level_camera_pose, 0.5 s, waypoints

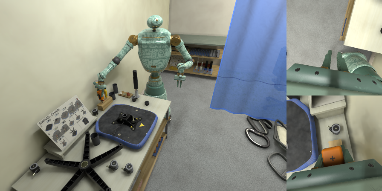R -509 926 1382, -17 90 -40, -92 0 39, 42. L 348 905 1465, -6 97 -22, -91 4 41, 18. Base. Camera 1745, -3 57 82, 100 5 0
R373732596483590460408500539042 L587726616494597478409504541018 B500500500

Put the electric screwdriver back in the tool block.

R373732596483590460408500539060
